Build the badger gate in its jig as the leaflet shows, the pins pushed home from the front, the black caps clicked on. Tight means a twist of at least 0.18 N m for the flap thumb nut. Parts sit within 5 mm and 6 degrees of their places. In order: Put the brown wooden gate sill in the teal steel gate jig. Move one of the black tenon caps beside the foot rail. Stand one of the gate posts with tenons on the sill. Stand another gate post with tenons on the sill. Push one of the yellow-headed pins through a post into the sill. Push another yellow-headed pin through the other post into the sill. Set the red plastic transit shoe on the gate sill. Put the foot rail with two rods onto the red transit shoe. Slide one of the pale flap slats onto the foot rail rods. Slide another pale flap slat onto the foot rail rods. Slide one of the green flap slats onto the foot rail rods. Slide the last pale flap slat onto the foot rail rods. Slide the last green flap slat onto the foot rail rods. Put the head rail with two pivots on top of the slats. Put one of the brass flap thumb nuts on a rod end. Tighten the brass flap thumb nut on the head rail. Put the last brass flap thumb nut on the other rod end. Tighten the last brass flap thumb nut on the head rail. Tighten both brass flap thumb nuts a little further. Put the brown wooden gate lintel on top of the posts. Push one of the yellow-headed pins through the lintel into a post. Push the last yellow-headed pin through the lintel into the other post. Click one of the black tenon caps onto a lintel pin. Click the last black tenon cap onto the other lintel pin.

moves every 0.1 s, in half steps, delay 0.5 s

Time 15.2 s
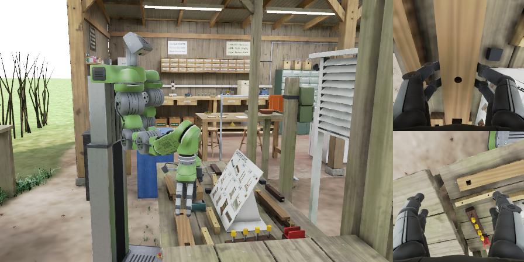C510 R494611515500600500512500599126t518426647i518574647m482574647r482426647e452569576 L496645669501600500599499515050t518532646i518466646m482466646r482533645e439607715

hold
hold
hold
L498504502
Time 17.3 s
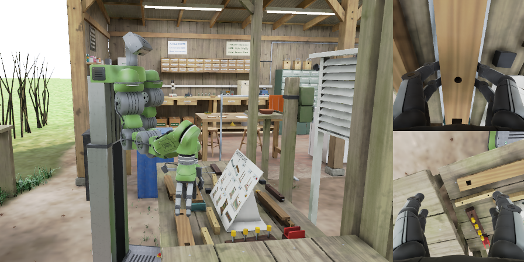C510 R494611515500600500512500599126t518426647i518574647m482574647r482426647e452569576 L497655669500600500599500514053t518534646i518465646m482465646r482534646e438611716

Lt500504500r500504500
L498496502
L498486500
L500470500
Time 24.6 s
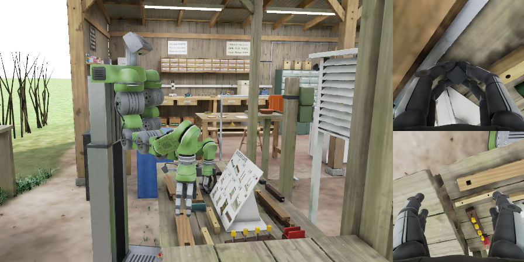C510 R494611515500600500512500599126t518426647i518574647m482574647r482426647e452569576 L519660678500600500565500576006t519509646i518487646m482487646r482511646e450612711

L495444523500492500500
L485460560500480500500t498474484i500538475m500538476r500464476
L480476589500470500500t498471481i500542470m500541471r500460471
L480490605500464502500t498468478i500546465m500545466r500457466
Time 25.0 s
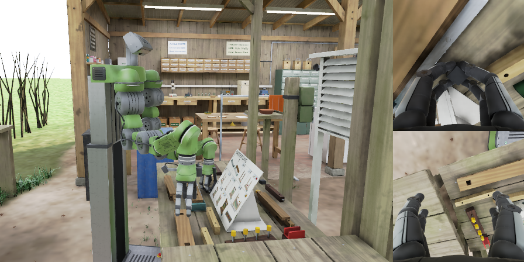C510 R494611515500600500512500599126t518426647i518574647m482574647r482426647e452569576 L519658679501600500565500576004t520507646i518488646m482488646r482511646e450611711

L482500611500464502500t498467476i500547462m500546463r500455463
L482506611502462500500
L482506611502462500500t498467477i500547463
Re502502500 L482508611502464500500e479494508
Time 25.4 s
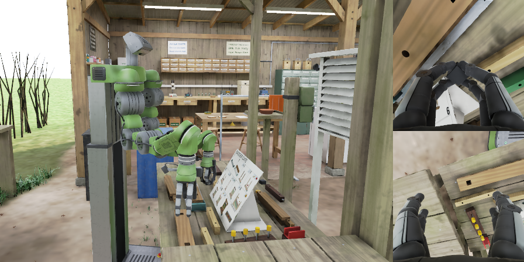C510 R494611515500600500512500599126t518426647i518574647m482574647r482426647e452569576 L518648684501600500560500580004t520507646i518488646m482488646r482511646e449609712

L482510611502464502500
L482510611502462502500
L484510605502464500500
L485508594502468500500
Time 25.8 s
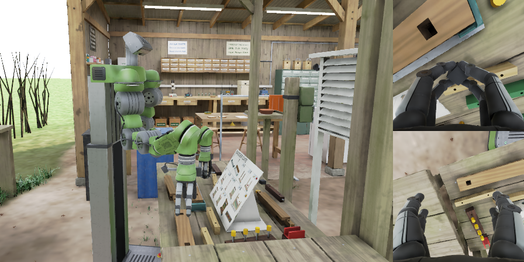C510 R494611515500600500512500599126t518426647i518574647m482574647r482426647e452569576 L514647707501600499536500593003t520507645i518488646m482488646r482510645e442610718

L490506570502478500500
L496504533
Lt498470480i501545466m501544467r501457467
Lt498475485i501539474m501538475r501463475
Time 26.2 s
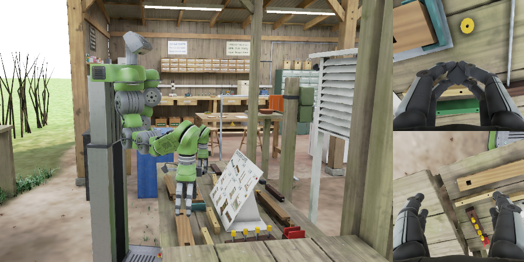C510 R494611515500600500512500599126t518426647i518574647m482574647r482426647e452569576 L511649731500600499509501600003t520507645i518488646m482488646r482510645e439609719

Lt498477487i501536477m501535478r501466478
L498506502i501536477m501535478r501466478
L498516502t498476486i501536477m501535478r501466478
L498528502
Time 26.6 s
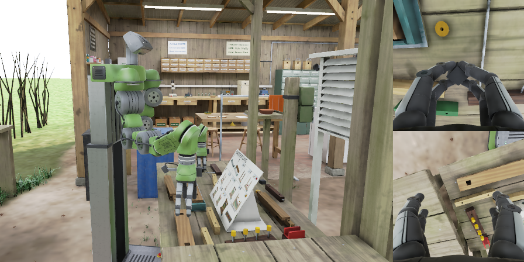C510 R494611515500600500512500599126t518426647i518574647m482574647r482426647e452569576 L510650745501600500492500600003t520507645i518488646m482488646r482510645e440610721

L498538502500502502500
L498536502i501536477m501535478r501465478
L498526502500502500500i501536477m501535478r501465478
L498514502i501536477m501535478r501465478
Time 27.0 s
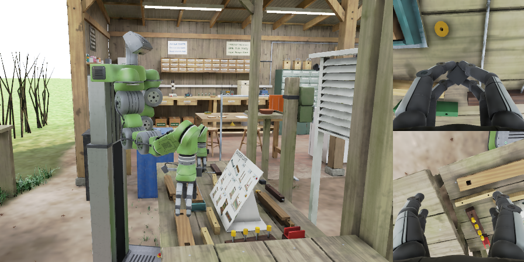C510 R494611515500600500512500599126t518426647i518574647m482574647r482426647e452569576 L510651745501600500492500600004t520507646i518488646m482488646r482511646e439610721

L498506502i501536477m501535478r501465478
Li501536477m501535478r501465478
Li501536477m501535478r501465478
Li501536477m501535477r501465477
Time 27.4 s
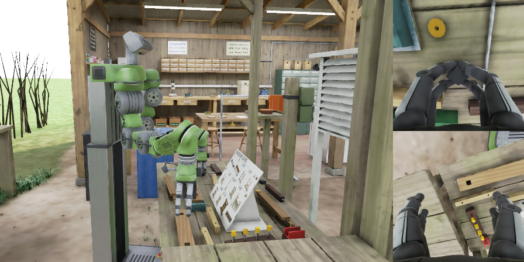C510 R494611515500600500512500599126t518426647i518574647m482574647r482426647e452569576 L509658745500600500493500600004t520507646i518488646m482488646r482511646e439612720

Rt500505500i500495500m500495500r500505500 Lt499487494i501520491m501520491r501481491
Rt500511500i500489500m500489500r500511500 Lt499500500i500501500m500501500r500499500
Rt500511500i500489500m500489500r500511500 Lt500501500i500499500m500499500r500501500
Rt500509499i500489499m500489499r500511499 Lt500501500i500499500m500499500r500501500
Rt500506500i500489500m500489500r500511500 Lt500501499i500499499m500499499r500501499
Rt500505500i500489500m500489500r500511500 Lt500502499i500498499m500498499r500502499
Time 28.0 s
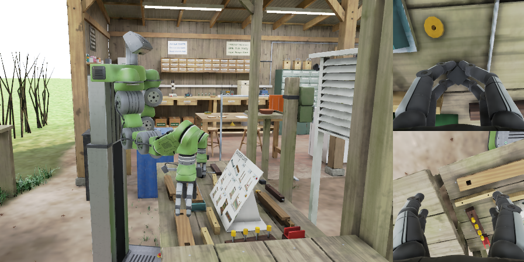C510 R494611515500600500512500599126t518426647i518574647m482574647r482426647e452569576 L509660746500600501494499600004t520507646i518488646m482488646r482511646e438612720

Rt500506500i500488500m500488500r500512500 Lt499511500i500491500m500491500r500509500
Rt500507500i500489500m500489500r500511500 Lt499515500i500487500m500487500r500513500
Rt500508500i500490500m500490500r500510500 Lt499512500i500491500r500509500
Rt500508500i500495500m500495500r500505500 Lt499504500i500498500m500497500r500503500
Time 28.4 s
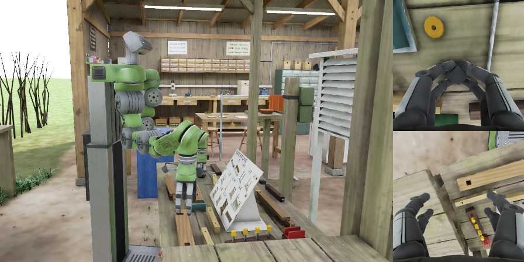C510 R494611515500600500512500599106t518439647i518561647m482561647r482439647e452569576 L509660746500600501494499600009t520510647i518485647m482486646r482513646e438612720

Rt500509500i500496500m500496500r500504500 Lm500501501r500500501
Rt500499500i500499500m500499500r500501500
Rt500510499i500479496m500479496r500521496
Rt500502500i500499500m500499500r500501500 Lm500501500
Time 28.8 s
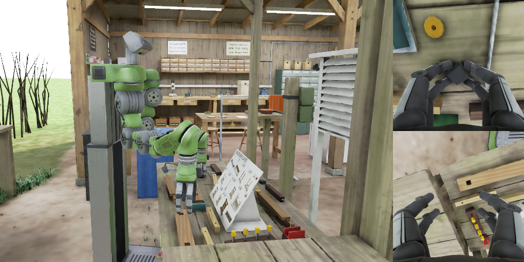C510 R494611515500600500512500599084t518447647i518546647m482546647r482454647e452569576 L509660746500600501494499600026t519520646i518478646m482478646r482521646e438612720

Rt500504500
hold
hold
hold
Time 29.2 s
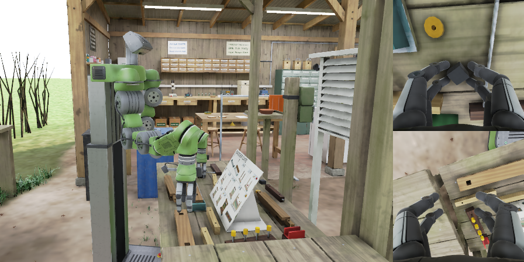C510 R494611515500600500512500599069t518455647i518541647m482541647r482459647e452569576 L509660746500600501494499600033t518524646i518476646m482475647r482524647e438612720

R491486495498498502500 L498492500
R478464484497494506500 L498476500
R465442472493492513500 L498460502
R453426463492490517500 L498446502
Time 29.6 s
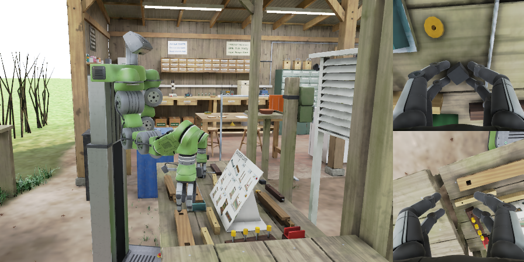C510 R494611515500600500512500599063t518459647i518538647m482538647r482462647e452569576 L509660746500600501494499600032t518524646i518476646m482476647r482524647e438612720

R449416458490488517500 L498444502
R449414458490486517500 L500452500
R451420461492488517500e502448482 L500470500e506492503
R460434468492490515500 L498488502
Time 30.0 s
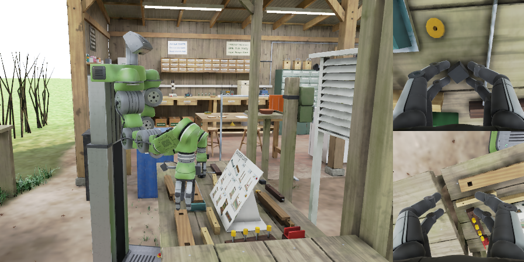C510 R492608513497600499510501600064t518460647i518539647m482539647r482461647e452566575 L509658745500600501494499600032t518524646i518476646m482476647r482524647e438611720

R474458481493494511500
R487478491
hold
hold
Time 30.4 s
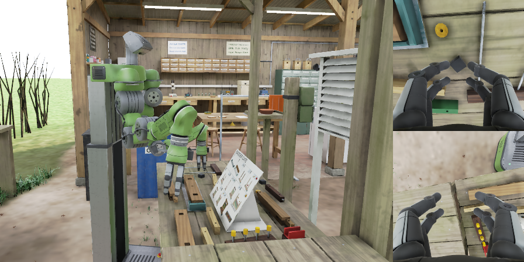C510 R481591504485599492500508600064t518460647i518539647m482539647r482461647e452552572 L509647745500600501494499600032t518524646i518476646m482476647r482524647e440608721

R498498502500500500500
B501501505
B501503513
B502506522
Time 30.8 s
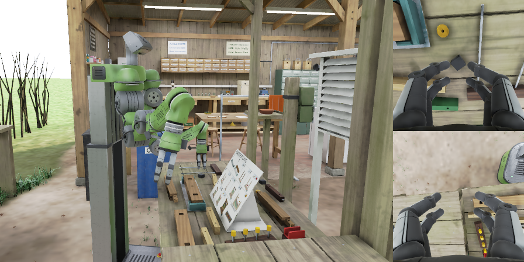C510 R475581499478597487495512599064t518460647i518539647m482539647r482461647e452546570 L509645745500600501494499600032t518524646i518476646m482476647r482524647e441608721

B503508531
B504510539
B504512547
B505514554
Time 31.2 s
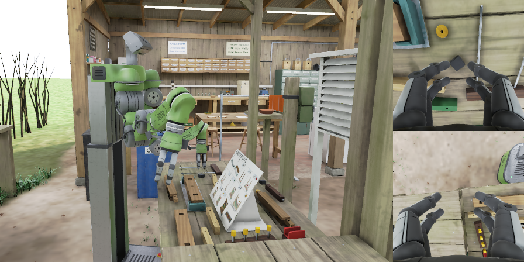C510 R477581499478597487494512599064t518460647i518539647m482539647r482461647e453546570 L509645747500600501493499600032t518524646i518476646m482476647r482524647e441608721

B505515560
B506516566
B506518571
R497498504 B506519576
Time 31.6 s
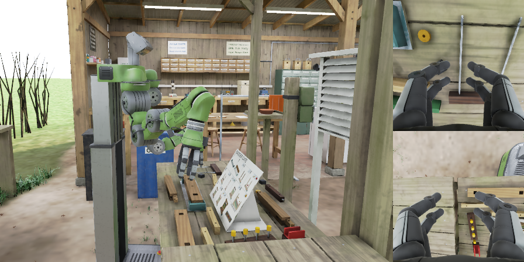C510 R496581511480597485483512598064t518460647i518539647m482539647r482461647e463546577 L502645760500600501483499598032t518524646i518476646m482476647r482524647e438608727

B506520578
L498500501 B507520580
B507520581
B506520580
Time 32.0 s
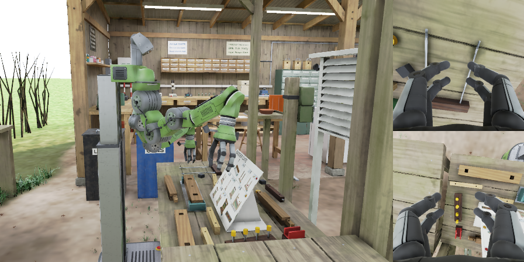C510 R528581537483597481465512593064t518460647i518539647m482539647r482461647e482546595 L487645783500600500464499593032t518524646i518476646m482476647r482524647e430608738

B506520579
B506520577
B506519573
B506517569
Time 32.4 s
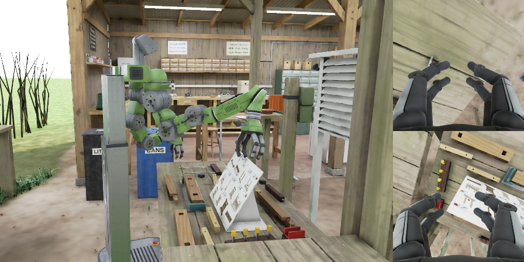C510 R560581579488597478444512582064t518460647i518539647m482539647r482461647e502546623 L461645807500600500443500582032t518524646i518476646m482476647r482524647e417608750

B506516564
B505515558
B504513551
B504510544
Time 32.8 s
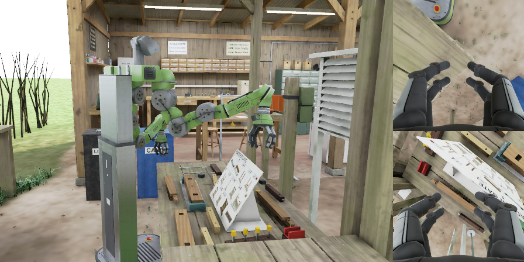C510 R581581626493597475426512566064t518460647i518539647m482539647r482461647e514546656 L431645824500600500425500566032t518524646i518476646m482476647r482524647e402608758

B503508536
B503507527
B502505518
B501502509
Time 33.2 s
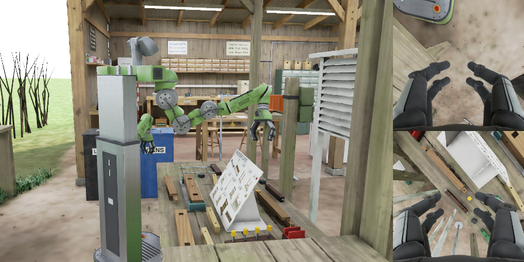C510 R590581666498597474415512551064t518460647i518539647m482539647r482461647e518546684 L405645833500600500414500551032t518524646i518476646m482476647r482524647e388608762

hold
hold
hold
hold
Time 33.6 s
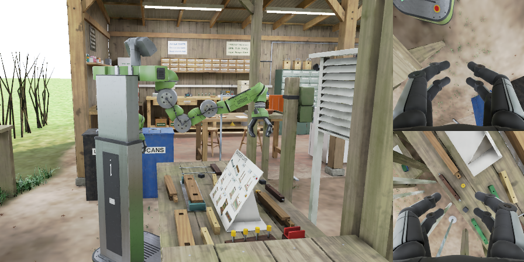C510 R591581688501597474410512542064t518460647i518539647m482539647r482461647e518546700 L390645835500600500409500542032t518524646i518476646m482476647r482524647e380608763

hold
hold
E490500
E465500
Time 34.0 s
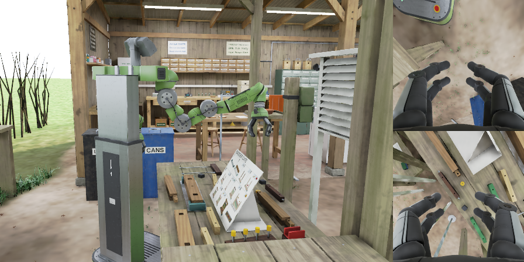C510 R591581690501597475410512541064t518460647i518539647m482539647r482461647e518546702 L389645835499600500409499541032t518524646i518476646m482476647r482524647e379608763

E431501
E401501
E385501
E387501
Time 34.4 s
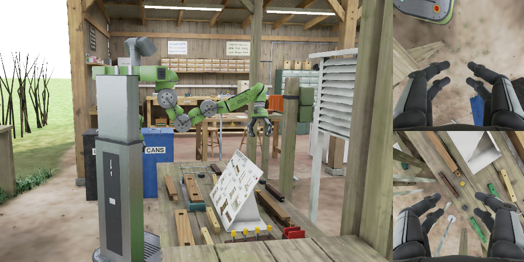C510 R591581690501597475410512541064t518460647i518539647m482539647r482461647e518546702 L389645835499600500409499541032t518524646i518476646m482476647r482524647e379608763

E408501
E443501
hold
hold
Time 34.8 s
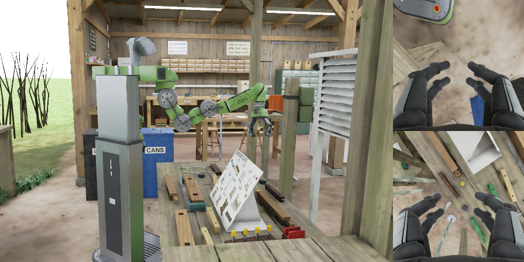C510 R591581690501597475410512541064t518460647i518539647m482539647r482461647e518546702 L389645835499600500409499541032t518524646i518476646m482476647r482524647e379608763

hold
hold
hold
hold
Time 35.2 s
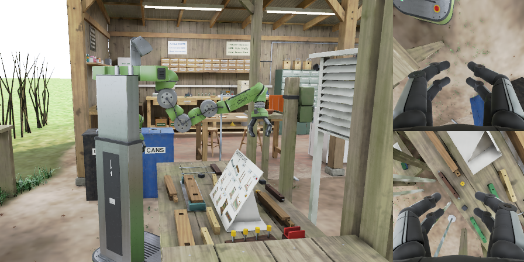C510 R591581690501597475410512541064t518460647i518539647m482539647r482461647e518546702 L389645835499600500409499541032t518524646i518476646m482476647r482524647e379608763

R499522481493494502500
R500548463488488505500
R503568447484484506500
R505580437479482507500
R504586435477480506500
R502586434477478506500
